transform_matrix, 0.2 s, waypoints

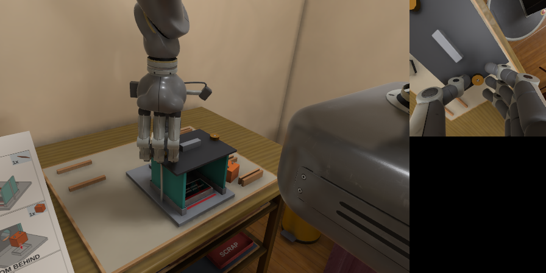R 515 78 178, 0 0 -100, -80 60 0, 29, tips 0 -27 176, 30 22 177, 0 26 179, -30 22 177. Base. Camera 19 363 504, 69 -57 -45, -61 -79 7
matrix: -0.596 -0.803 0.002 0.515 -0.803 0.596 0.005 0.078 -0.005 0.001 -1.000 0.178; gripper: 0.029; thumb: 0.000 -0.027 0.176; index: 0.030 0.022 0.177; middle: 0.000 0.026 0.179; ring: -0.030 0.022 0.177
base: 0.000 0.000 0.000

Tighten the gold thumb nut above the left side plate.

matrix: -0.479 -0.878 0.002 0.515 -0.878 0.479 -0.004 0.078 0.003 -0.003 -1.000 0.179; index: 0.030 0.024 0.178; middle: 0.000 0.025 0.179; ring: -0.030 0.024 0.178
